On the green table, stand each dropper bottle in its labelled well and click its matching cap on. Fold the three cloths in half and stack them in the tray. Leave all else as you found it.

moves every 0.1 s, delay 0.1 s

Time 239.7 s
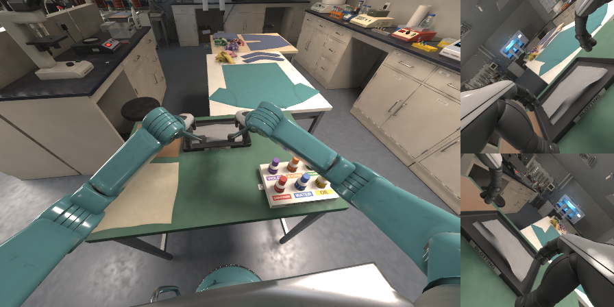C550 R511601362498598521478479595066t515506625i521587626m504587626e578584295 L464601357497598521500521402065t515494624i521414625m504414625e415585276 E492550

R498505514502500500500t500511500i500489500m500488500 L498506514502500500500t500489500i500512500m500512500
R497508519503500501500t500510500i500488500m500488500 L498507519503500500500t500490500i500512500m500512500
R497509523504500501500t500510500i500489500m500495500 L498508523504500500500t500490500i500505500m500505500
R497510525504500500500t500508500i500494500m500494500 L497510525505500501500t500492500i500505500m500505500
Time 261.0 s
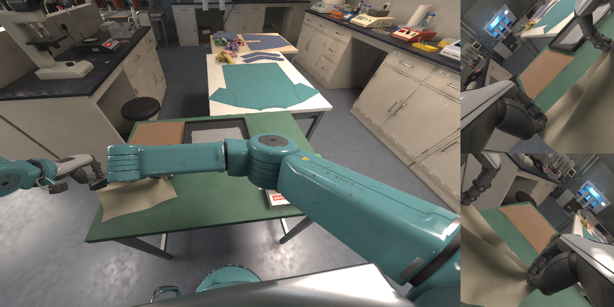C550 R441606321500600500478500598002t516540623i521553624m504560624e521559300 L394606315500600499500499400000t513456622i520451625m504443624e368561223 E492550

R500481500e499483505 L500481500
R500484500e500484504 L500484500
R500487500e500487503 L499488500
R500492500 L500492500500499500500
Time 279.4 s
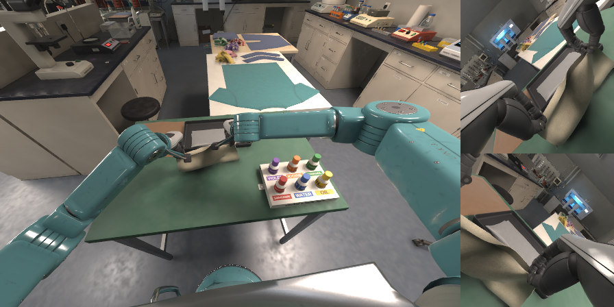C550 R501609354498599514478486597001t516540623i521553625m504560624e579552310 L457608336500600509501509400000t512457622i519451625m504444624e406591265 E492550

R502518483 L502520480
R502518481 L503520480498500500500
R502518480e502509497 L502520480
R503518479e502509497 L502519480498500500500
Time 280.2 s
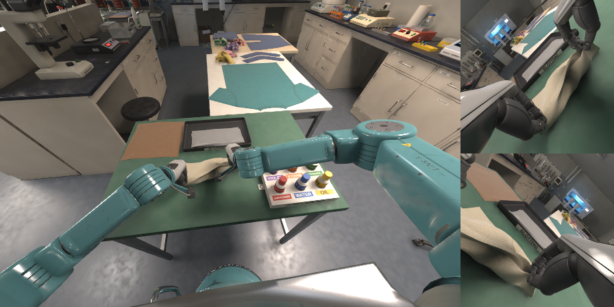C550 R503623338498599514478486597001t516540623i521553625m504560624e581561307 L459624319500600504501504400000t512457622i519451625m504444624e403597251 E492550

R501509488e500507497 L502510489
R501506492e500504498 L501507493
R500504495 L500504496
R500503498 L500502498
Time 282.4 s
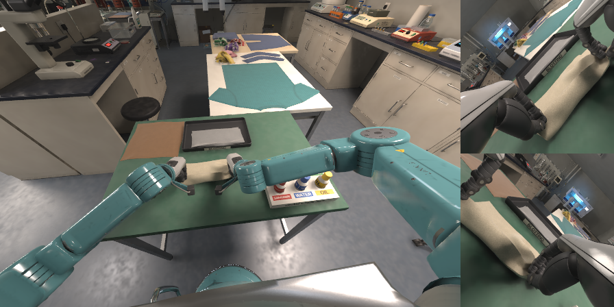C550 R503626333499599514479486597001t516540623i521553625m504560624e581564306 L458623326499600509501509400000t512457622i519451625m504444624e403597253 E492550

L498506509501500500500
L498506508
L499504506501500500500
L499502504
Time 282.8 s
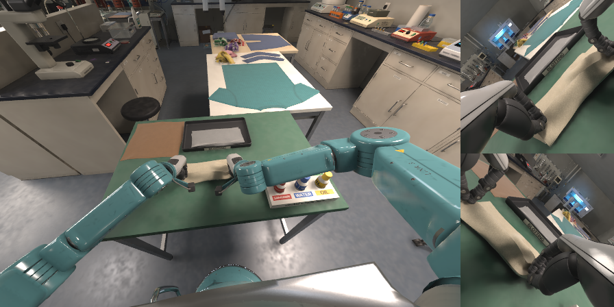C550 R503626332499599514479486597001t516540623i521553625m504560624e581564306 L457626329499600510501510400000t512457622i519451625m504444624e404597253 E492550

hold
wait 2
Lt504490497i501510496m500501500
Lt504500499i501500499m500497500
Lt503512501i501486500m500491501
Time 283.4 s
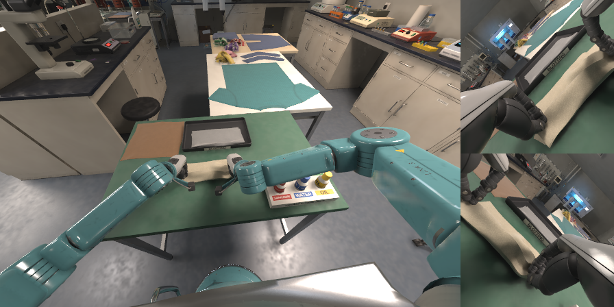C550 R503626332499599514479486597001t516540623i521553625m504560624e581564306 L457626330499600510501510400000t513457622i521451625m504443624e404597253 E492550

Lt503516502i501482500m500490501
Li501485500
hold
hold
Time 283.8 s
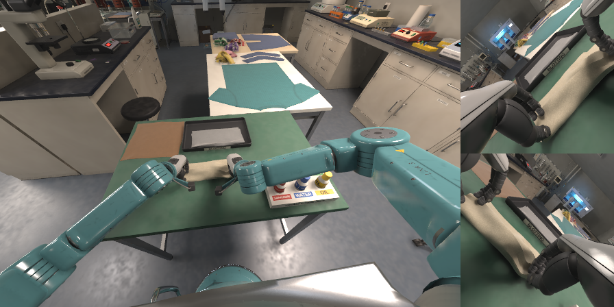C550 R503626332499599514479486597001t516540623i521553625m504560624e581564306 L457626330499600510501510400023t515472624i521435625m504433625e404597253 E492550

hold
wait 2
L500499500501499500500
L499498500
L499496500502499500500
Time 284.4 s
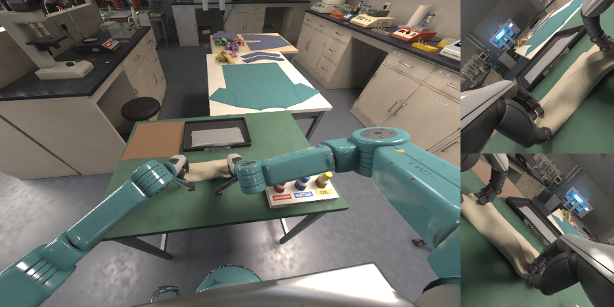C550 R503626332499599514479486597001t516540623i521553625m504560624e581564306 L457625330499599511501511401025t516473624i521434625m504433625e404597253 E492550

L498494500503499500500
L498492501505498501500e496498499
L496492501505497501500
L495494502506498500500
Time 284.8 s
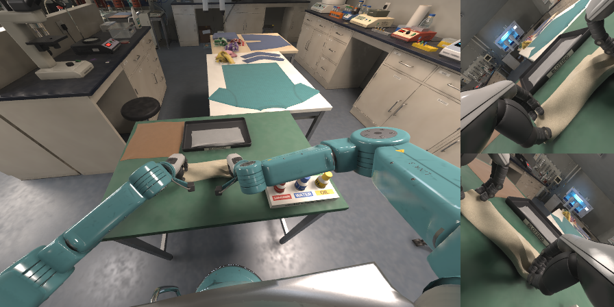C550 R503626332499599514479486597001t516540623i521553625m504560624e581564306 L456623330498599516503516401025t516473624i521434625m504433625e403596253 E492550

L495498502506498500500i499499501
R500500499 L494500502506498500500
L493501502506498500500
Rt501512496 L493501502506498500500
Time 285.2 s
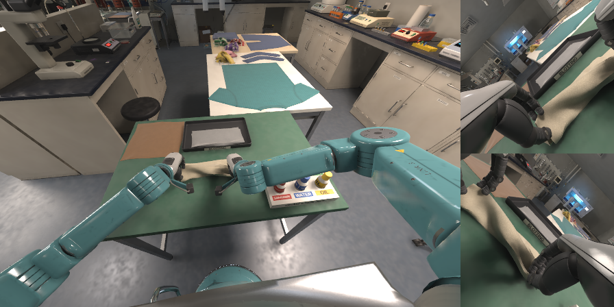C550 R503626332499599514479486597001t516541623i521553625m504560624e581564306 L454622332498597524506524403025t516473624i521434626m504433625e401597249 E492550

L493501502505498501500i500499500
Ri499489496 L493501503506498501500
Rm500498499 L493502503506498500500
L493502502505498500500
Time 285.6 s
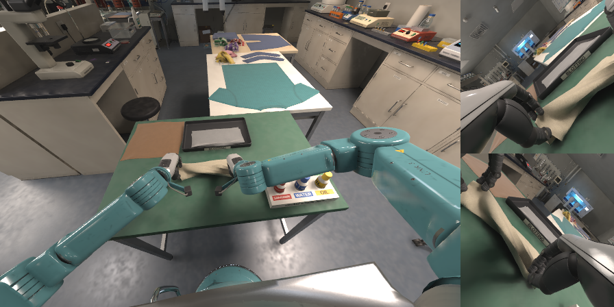C550 R503626332499599514479486597000t515542623i521554625m504560624e581564306 L451622333496595532509532406025t516473624i521434626m504433625e400598246 E492550

Rt502511496i499488496 L494501502504499500500i500498500m500501501
L496501501503499500500
L497500501502499500500
Rt502512495i499488495m500497499
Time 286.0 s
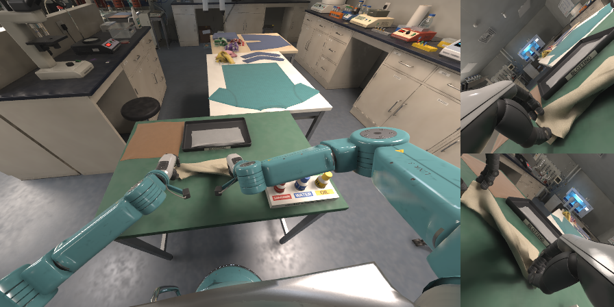C550 R503626332498599514479486597000t515542623i521553626m504560624e581564306 L449623334496593537510537408025t516473624i522435625m504432626e399598244 E492550

Li499497501m501503499
Li500499500m500500499
R500500500 Li500501500
hold
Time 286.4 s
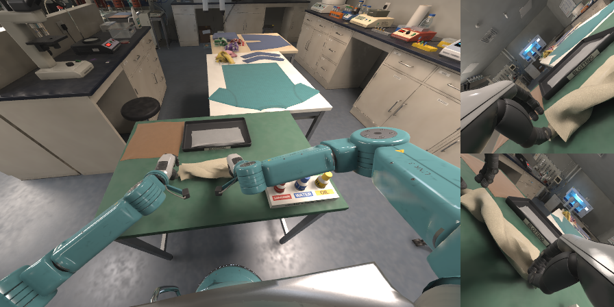C550 R503626332499599514479486597000t515542623i521553626m504559624e581564306 L449622334496593537510537408025t516473624i521433626m504433625e399598244 E492550

Rt502512496
L500499500t500505500i500495500m500494500
L500498500t500511500i500489500m500489500
Ri499490496m500498500 L499496500498501500500t500516500i500484500m500484500
Rt503510496 L498493500497501500500t500516500i500485500m500485500
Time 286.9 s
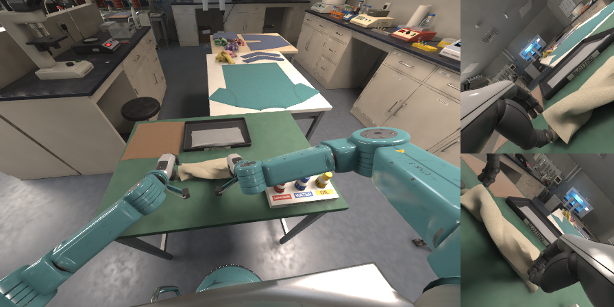C550 R503626332499599514479486597000t514545622i521551625m504557623e581564306 L448622334496593536510537407045t515483625i521423626m504423625e399597245 E492550

Rt501495502i500499500m500502502 L499490501496502500500
Rt502498502i500496499m500499502 L500493501
hold
Rt501502501m500496501 L500500500499500500500i500499500
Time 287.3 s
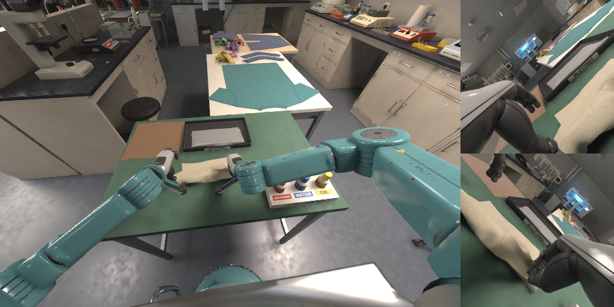C550 R503626332499599514479486597000t514541624i521551625m504556625e581564306 L448619334497594533508533406065t515493625i521413626m504413625e398596247 E492550

Rt501504500i500496499m500495500
Rt501505500m500495500 L500500500
Rt501505500m500494500 L500500500
Rm500494500
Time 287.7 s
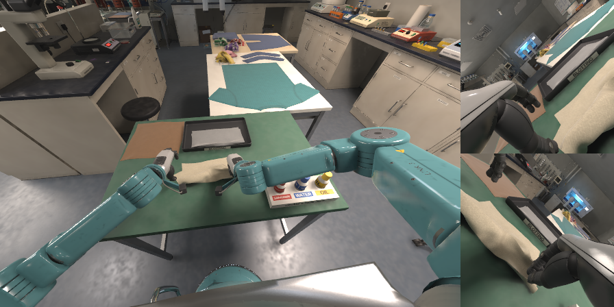C550 R503626332499599514479486597000t514543625i522551626m504552626e581564306 L448619334497595532508533406066t515494625i521413626m504413625e398596247 E492550

Rt502505498m500498499
Rt502514495i498489496m500495497
Rt503521492i498485494m500493495
Rt503521492
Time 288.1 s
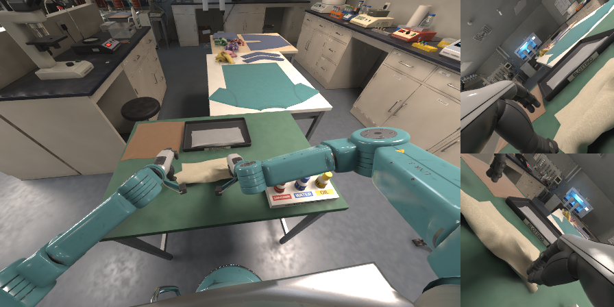C550 R503626332499599514479486597000t513544625i523549625m504550626e581564306 L448619334497595533508533406066t515494625i521413626m504413625e398596247 E492550

hold
Ri495492496
Rm502492497
hold
hold
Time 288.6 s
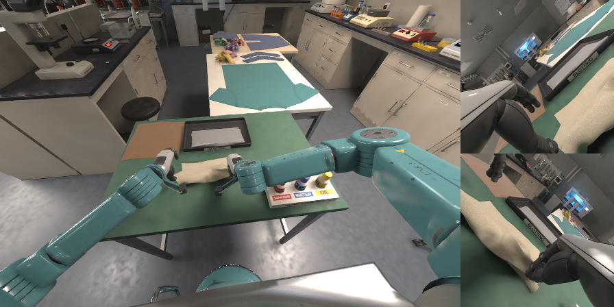C550 R503626332499599514479486597000t513548624i523546624m504551626e581564306 L448619334497595533508533406066t515494625i521413626m504413625e398596247 E492550

Ri497490496
hold
hold
hold
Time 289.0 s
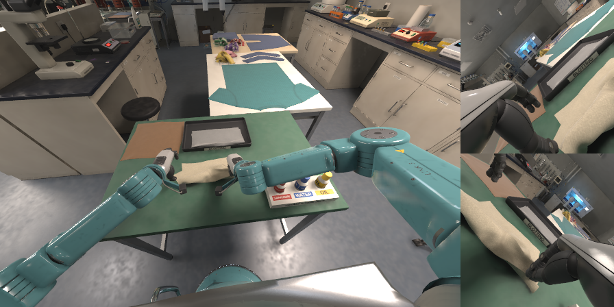C550 R503626332499599514479486597000t513548624i523545624m504551627e581564306 L448619334497595533508533406066t515494625i521413626m504413625e398596247 E492550

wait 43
Li500499500m500501500
Rt503511496i497494497m500495497 L500500500500501500500t500494500i500505500m500505500
R500499500t502493501i499508502m499509499 L500500501t500490500i500510500
Rt502476501i499526502m500520499 L500500502501503500500t500496500m500505500
R500498500t503473501i499530501m500524499 L500501503501504500500t500496500i500504500m500505500
R500497500499500500500t503474500 L499501504501506500500t499500500m500501500
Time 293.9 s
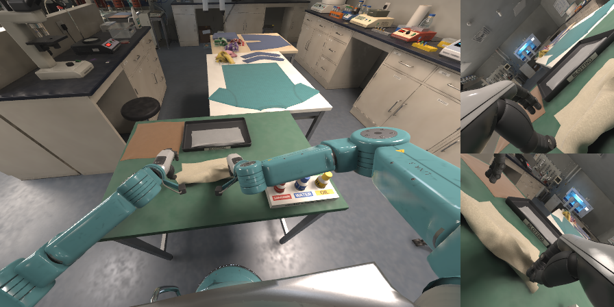C550 R503626332499599514479486597010t514536625i522558627m504563626e581564306 L448619335497594533505533406052t515487625i521422626m504419625e397595247 E492550

R500497500i499513499m500510500 L500501504501506500500t500495499i500503499m500501499
R500497500m500504500 L500501504501506500500t500499500i500501500m500502500
R500497500499500500500 L500501504500507499500t500497500i500503500
R500497500 L500501505501507499500t500492499i500506499m500505500
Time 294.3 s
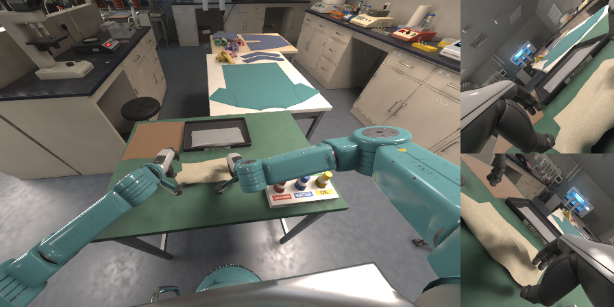C550 R503625332499599513479487597045t515517624i521577626m504577626e581563306 L448619336501594534497534406047t515484624i521423625m504421625e394593247 E492550

R500497501 L500501505501507500500t500499500i500499500m500501500
R501497500 L500501504501506500500
R500497500499500500500 L500501504501506500500
R500497500 L500502504501507500500t500502500
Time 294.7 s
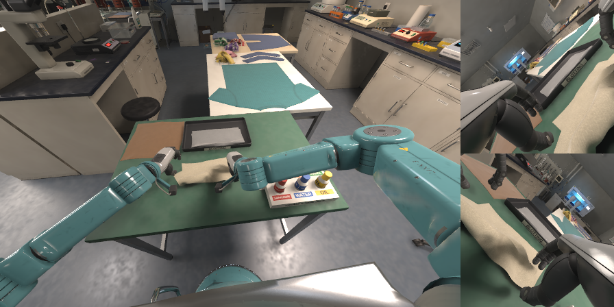C550 R504624332499599512479488597046t515517624i521577626m504578625e582563306 L449620338504593535489536407044t515482624i521423625m504423625e392591247 E492550

R500497500 L500501504501507500500
R500497500 L500501504501507500500
R500497500499500500500 L500502504500506500500
R501497500 L500505504500505500500
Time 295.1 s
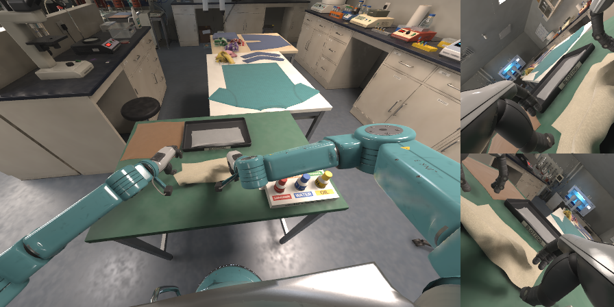C550 R504622332499599511479489597046t515517624i521577626m504578625e582562307 L449620340508593536479537409046t515483624i521423625m504423625e389588248 E492550

R501498500499499500500 L500508503501504499500
R501499499499499499500 L501511501
R500499499499500499500 L501512500500501500500
L502510500
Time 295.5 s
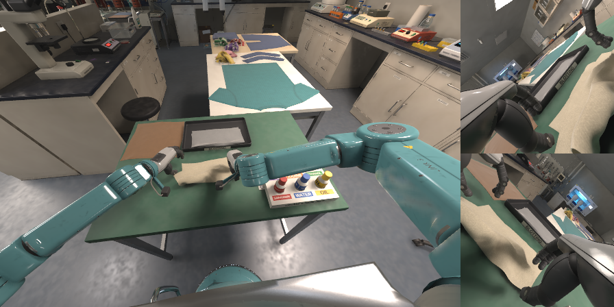C550 R504621332499600510478490597046t515517624i521577626m504578625e582561307 L449624341510593536475538411046t515483624i521423625m504423625e390589247 E492550

R500500500499500500500 L501507501
hold
hold
hold
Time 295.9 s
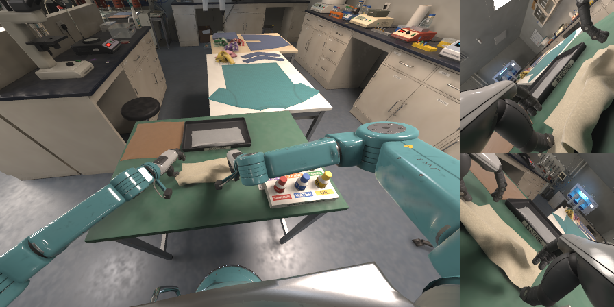C550 R504621332499600509478491597046t515517624i521577626m504578625e582561307 L449626341510593536475537411046t515483624i521423625m504423625e390589247 E492550

hold
L500501500
L500502500
L500503500
hold
L500502500
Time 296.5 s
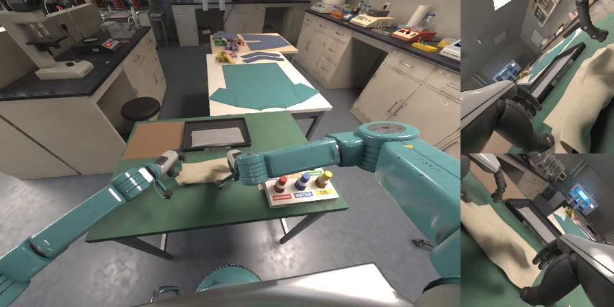C550 R504621332499600509478491597046t515517624i521577626m504578625e582561307 L449627341510593536475537411046t515483624i521423625m504423625e391590247 E492550

L500502500
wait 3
L499502501t500501501
L499502503
L499502506
L499503508
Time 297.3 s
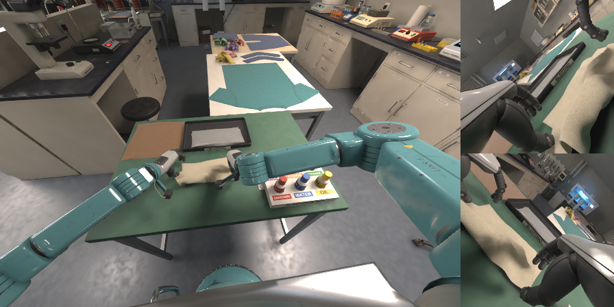C550 R504621332499600509478491597046t515517624i521577626m504578625e582561307 L449627342510593536475537411047t515485625i521423625m504423625e391590248 E492550

R500500501 L499503510
L499503512
L498502514t499497499
L498502514t499496499
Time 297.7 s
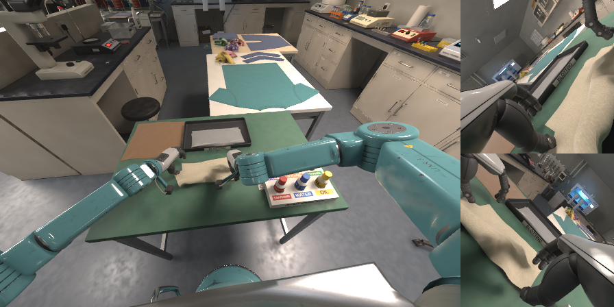C550 R504621332499600509478491597046t515517624i521577626m504578625e582561307 L449627346510593535475537410049t516486625i521423625m504423625e392589251 E492550

L499501513
L500501512
L499501511
L499501510
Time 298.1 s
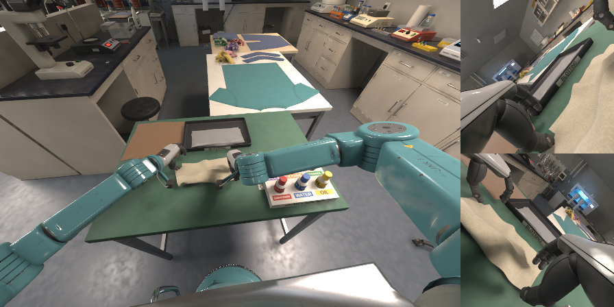C550 R504621332499600509478491597046t515517624i521577626m504578625e582561307 L449627351510593536475537411046t515483624i521423625m504423625e394589254 E492550

L499501508
L500502507
L500502505
L499502503
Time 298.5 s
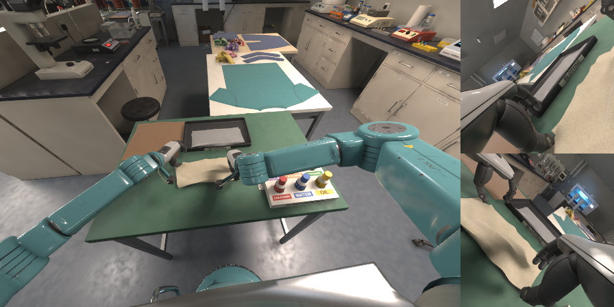C550 R504621332499600509478491597046t515517624i521577626m504578625e582561307 L449627354510593536475537411046t515484624i521423625m504423625e395588256 E492550

hold
hold
hold
R500500500t500495500i500505500m500505500 L499501501
R500500499t500489500i500511500m500510500 L499499500
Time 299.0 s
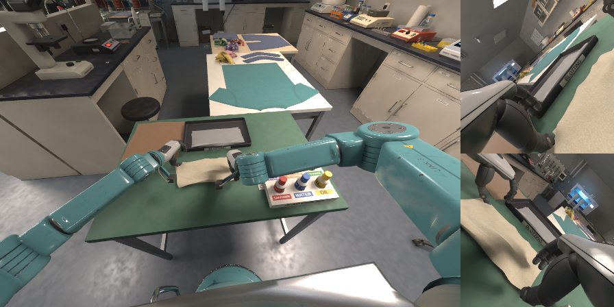C550 R504621332499600509478491597047t515516624i521578626m504578625e582561307 L449627354510593536475537411046t515484624i521423625m504423625e395588256 E492550

R500501498t500486500i500514500m500513500 L499494500t499499501
R500501497500501501500 L500489499
R499501496 L500486497
R499501496 L501486494499499500500t501501500
